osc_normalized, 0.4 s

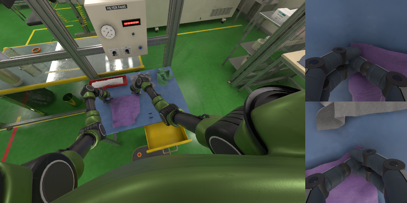R 643 8 814, 11 0 -99, -25 -97 -3, 0, tips 0 -1 142, 12 -1 145, -12 0 143. L 627 268 815, 5 0 -100, 17 -98 1, 0, tips 0 -1 142, 12 -3 144, -12 0 145. Base. Camera 96 -14 1664, 45 -11 -88, -23 -97 0

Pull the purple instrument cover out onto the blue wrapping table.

[0.001, -0.003, 0.094, 0.000, 0.000, 0.000, 1.00, 0.000, 0.000, 0.000, 0.000, 0.000, 0.000, 0.000, 0.000, 0.000, 0.001, 0.000, 0.095, 0.000, 0.000, 0.000, 1.00, 0.000, 0.000, 0.000, 0.000, 0.000, 0.000, 0.000, 0.000, 0.000, 0.000, 0.000, 0.000]
